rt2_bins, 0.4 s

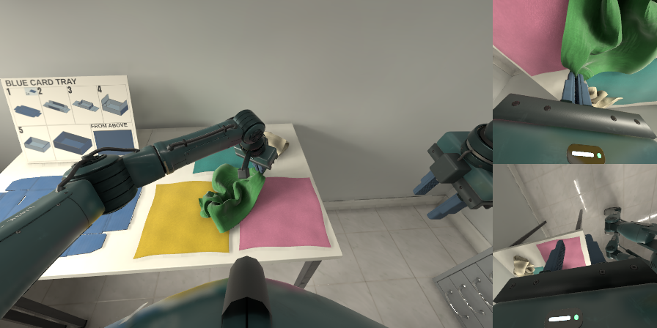R 338 -331 1030, 10 -1 -100, -100 0 -10, 40. L 576 -42 871, 29 -19 -94, 54 84 0, 4. Base. Head 0 45. Camera 111 0 1349, 71 0 -70, 0 -100 0

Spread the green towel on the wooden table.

0 128 128 128 128 128 128 163 120 141 180 151 114 95 255 128 128 128 128 128
